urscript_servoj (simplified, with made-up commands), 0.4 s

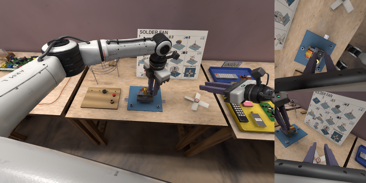R joints 28 53 -30 97 -97 47 -30, 587 -227 137, 58 58 -57, 71 -70 0, 32. L joints 81 9 -89 68 82 -86 -167, 528 24 96, 0 0 -100, -71 -70 0, 29. Torso joints 377. Base. Head 13 51. Camera 144 17 560, 61 14 -78, 23 -97 0
right: servoj([0.4961, 0.9264, -0.5284, 1.6973, -1.6948, 0.8118, -0.5209])
right: rq_move(191)
left: servoj([1.4219, 0.1571, -1.5541, 1.1812, 1.4356, -1.5089, -2.9067])
left: rq_move(197)
set_torso([0.377])
set_base([0.000, 0.000, 0.0000])
set_head([0.2323, 0.8947])

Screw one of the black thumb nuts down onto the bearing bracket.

right: servoj([0.4949, 0.9259, -0.5284, 1.6966, -1.6946, 0.8107, -0.5222])
left: servoj([1.4374, 0.1602, -1.5344, 1.1920, 1.4404, -1.5353, -2.4132])
set_base([0.000, 0.000, 0.0001])
set_head([0.2299, 0.8945])
